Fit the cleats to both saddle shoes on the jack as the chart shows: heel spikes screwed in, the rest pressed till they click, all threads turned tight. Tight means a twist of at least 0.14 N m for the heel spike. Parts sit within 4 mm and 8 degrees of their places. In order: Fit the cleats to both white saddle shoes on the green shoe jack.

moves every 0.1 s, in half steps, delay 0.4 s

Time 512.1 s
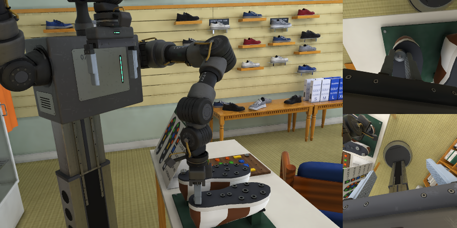C517 R461529412500600500434500425110e399435398 L513629425500600500530500595023e536520466

L501504498500614500500
Re500500500 L501504498500614500500e497500496
L500504500501614498500e499506497
L500504500500614500500e503504499
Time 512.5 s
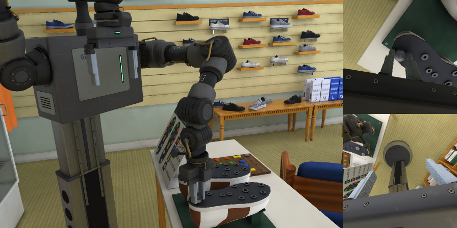C517 R461529412500600500434500425110e399434399 L513629425500600500589500545023e536520466

L500504500500614500500e500504500
L500504500500614500500
L500504500500612500500e501502498
L500504500500612500500e500504500
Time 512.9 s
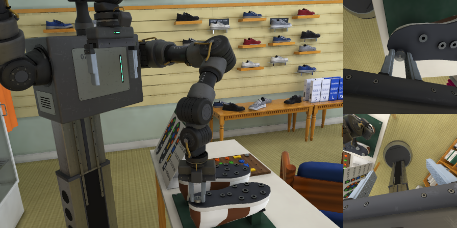C517 R461529412500600500434500425110e400434398 L513630425500600500595500467023e536520465

L500504500500612500500e504506502
L500504500500614500500
L500504500500606500500
L500504500500570500500
